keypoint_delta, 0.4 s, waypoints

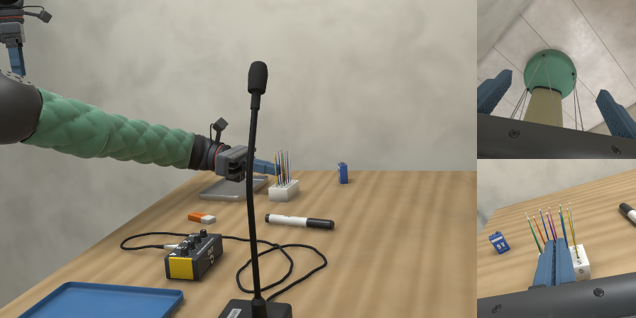R 55 307 1197, 88 17 -45, -46 0 -89, 2. L -559 63 1430, 0 100 0, 28 0 -96, 110. Camera 369, -2 23 97, 100 8 0

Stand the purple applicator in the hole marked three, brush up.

R500500500502500505498500496 L500500500
